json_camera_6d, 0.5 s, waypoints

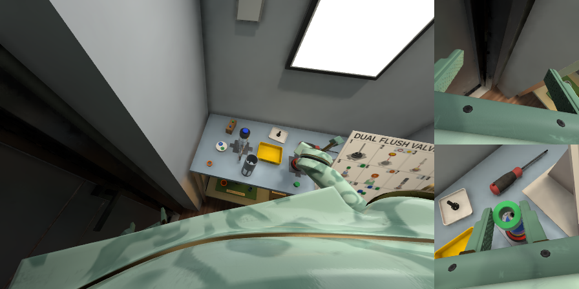R 390 28 598, 53 -12 84, 72 58 -37, 35. L -275 297 579, -36 -26 90, 89 -38 25, 110. Base. Camera 671, 0 -54 -84
{"right": {"position": [0.390, 0.028, 0.598], "rotation": [0.444, -0.803, -0.397, 0.723, 0.583, -0.370], "gripper": 0.035}, "left": {"position": [-0.275, 0.297, 0.579], "rotation": [-0.273, -0.888, -0.369, 0.892, -0.377, 0.247], "gripper": 0.110}, "base": [0.000, 0.000, 0.000]}

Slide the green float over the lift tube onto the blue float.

{"right": {"position": [0.401, 0.035, 0.615], "rotation": [0.444, -0.803, -0.398, 0.723, 0.583, -0.370], "gripper": 0.029}, "left": {"position": [-0.276, 0.297, 0.579], "rotation": [-0.274, -0.888, -0.369, 0.892, -0.377, 0.247], "gripper": 0.110}, "base": [0.000, 0.000, 0.001]}
